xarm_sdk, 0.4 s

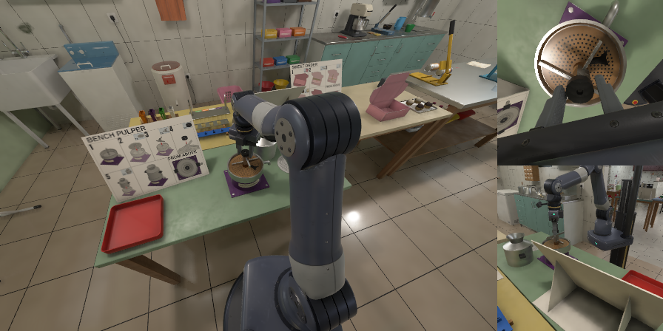R 523 197 186, 2 0 -100, -39 -92 -1, 43. Camera 19 158 675, 66 3 -75, 5 -100 0
arm.set_servo_cartesian([522.8, 196.7, 185.9, -179.6, -0.8, -22.7])
arm.set_gripper_position(331)

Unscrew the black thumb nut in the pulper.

arm.set_servo_cartesian([523.4, 197.3, 185.8, -179.1, -0.2, -73.3])
